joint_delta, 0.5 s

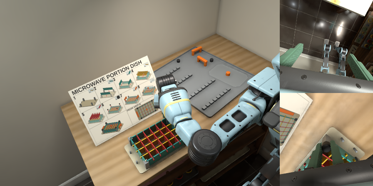R joints 122 -8 82 120 -95 -96 21, 318 -529 73, 0 0 -100, -72 70 -1, 21. L joints 155 46 -89 117 -57 102 -106, 386 193 247, 0 0 -100, 0 -100 0, 110. Torso joints 353. Base. Camera 736 -4 905, -35 -62 -70, -80 59 -13

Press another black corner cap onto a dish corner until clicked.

R499501501497496498502511 B500500500
